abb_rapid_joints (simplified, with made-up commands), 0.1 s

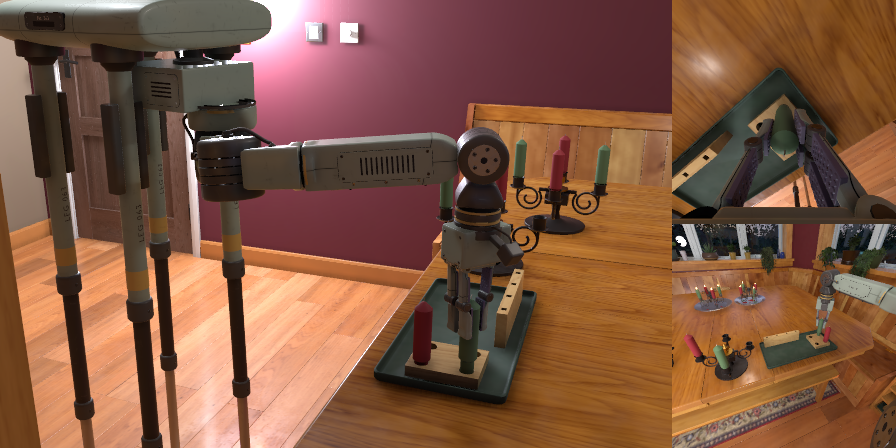R joints 51 99 -87 78 -82 95 55, 810 -120 881, 0 0 -100, -46 -89 0, 25. Torso joints 616. Base. Camera 1164 -1002 1324, -53 79 -30, 83 56 0
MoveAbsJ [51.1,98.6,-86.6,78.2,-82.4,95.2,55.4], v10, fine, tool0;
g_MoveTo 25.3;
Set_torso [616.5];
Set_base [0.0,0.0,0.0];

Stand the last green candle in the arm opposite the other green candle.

MoveAbsJ [49.9,100.7,-85.2,77.9,-80.6,97.1,56.6], v150, fine, tool0;
g_MoveTo 17.8;
Set_base [0.2,-0.1,0.0];
